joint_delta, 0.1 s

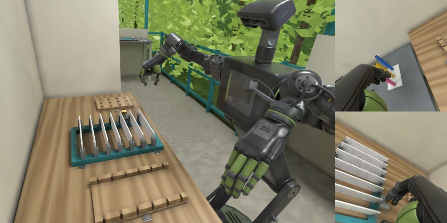R joints 73 90 -46 138 78 -90 61, 348 -344 1101, -1 1 -100, 97 -26 -1, 35, tips 15 22 124, 24 72 125, 6 72 126, -10 40 66, -21 39 60. L joints 106 89 -78 139 78 -92 61, 348 338 1106, 0 0 -100, -97 -25 0, 96, tips 15 12 123, 21 -106 124, 4 -106 125, -13 -107 122, -28 -104 102. Torso joints 435. Base. Camera 666 615 1434, -36 -83 -43, -93 37 7

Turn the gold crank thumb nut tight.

done
